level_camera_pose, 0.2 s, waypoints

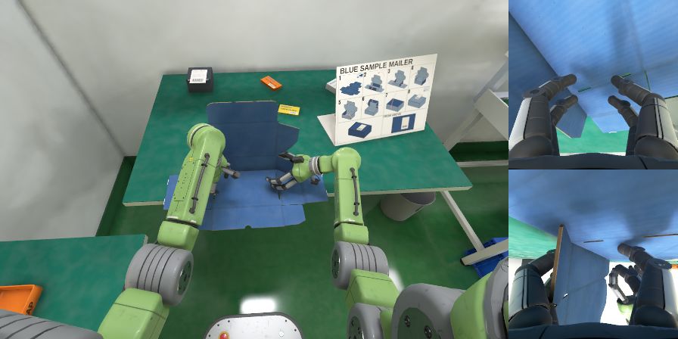R 75 688 508, -77 58 28, -30 6 -95, 71, tips 18 -43 146, 18 44 146, -18 43 146, -18 -42 147. L -129 673 457, -4 98 19, -43 15 -89, 50, tips 18 33 147, 18 -33 147, -18 -33 147, -18 33 147. Base. Camera 720, 0 80 60, 100 0 0
R519672377423558528470506405071t500500500i500500500m500500500r500500500 L468668364496598519457515411050t500500500i500500500m500500500r500500500 B500500500

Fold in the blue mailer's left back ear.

R519676376424559528470507405068t500502499i500499502r500506500 L465669364497596527439520423051
